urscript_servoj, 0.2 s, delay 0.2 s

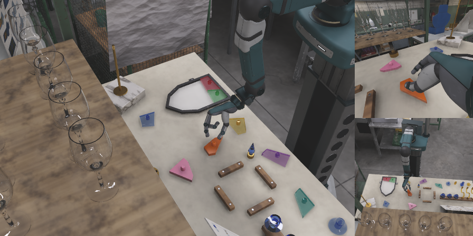R joints -6 78 117 -72 60, 529 86 64, 45 57 -69, 79 -61 0, 16, tips 15 25 124, 15 69 126, 6 43 74. Torso joints 892. Camera 989 911 1151, -24 -64 -73, -93 37 -1
servoj([-0.1026, 1.3635, 2.0449, -1.2562, 1.0477])
rq_move(211)
set_thumb([0.015, 0.025, 0.124])
set_index([0.015, 0.069, 0.126])
set_middle([0.006, 0.043, 0.074])
set_torso([0.892])

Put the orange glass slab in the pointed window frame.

servoj([-0.1104, 1.3657, 2.0356, -1.2446, 1.0504])
rq_move(212)
set_thumb([0.015, 0.024, 0.124])
